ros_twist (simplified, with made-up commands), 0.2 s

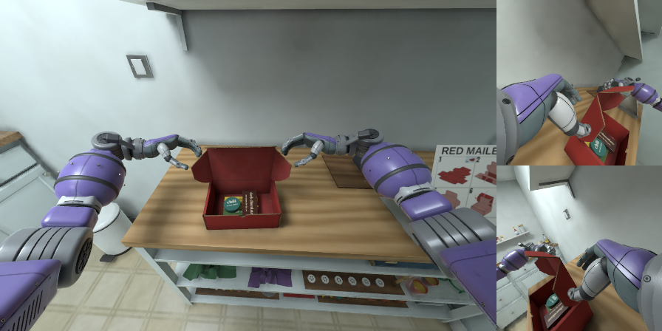R 586 -167 185, -32 82 -48, 86 46 22, 51, tips 15 16 124, 21 82 125, 4 82 125, -12 81 121. L 591 156 185, -34 -81 -48, -85 49 -21, 54, tips 15 -13 124, 20 -81 125, 4 -82 125, -13 -81 122. Base. Head -3 39. Camera 158 -4 501, 78 -4 -63, -5 -100 0

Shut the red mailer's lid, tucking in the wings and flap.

right_twist: {linear: {x: 0.004, y: 0.002, z: -0.002}, angular: {x: 0.00, y: 0.00, z: 0.00}}
right_gripper: {position: 0.051}
right_thumb: {thumb_x: 0.000, thumb_y: -0.037, thumb_z: 0.004}
right_index: {index_x: 0.000, index_y: 0.006, index_z: 0.000}
right_middle: {middle_x: 0.000, middle_y: 0.000, middle_z: 0.000}
right_ring: {ring_x: 0.000, ring_y: 0.000, ring_z: 0.000}
left_twist: {linear: {x: 0.000, y: 0.000, z: 0.000}, angular: {x: 0.00, y: 0.00, z: 0.00}}
left_gripper: {position: 0.046}
left_thumb: {thumb_x: 0.000, thumb_y: -0.008, thumb_z: 0.000}
left_index: {index_x: 0.000, index_y: 0.008, index_z: 0.000}
left_middle: {middle_x: 0.000, middle_y: 0.012, middle_z: 0.000}
left_ring: {ring_x: 0.000, ring_y: 0.000, ring_z: 0.000}
cmd_vel: {linear: {x: 0.000, y: 0.000}, angular: {z: 0.00}}
head: {pan: 0.00, tilt: 0.00}
